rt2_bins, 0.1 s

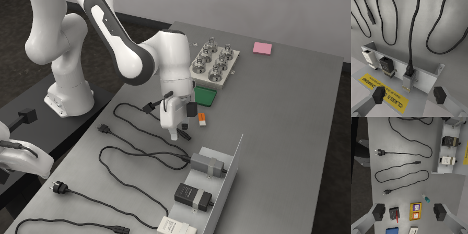R 531 -122 1190, 15 27 -95, 95 24 22, 80. L 653 273 1022, 34 -39 -86, -20 86 -47, 80. Camera 1051 -301 1804, -40 56 -72, 82 57 -2

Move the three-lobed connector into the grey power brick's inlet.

0 128 128 128 128 128 128 0 128 128 129 129 128 128 1
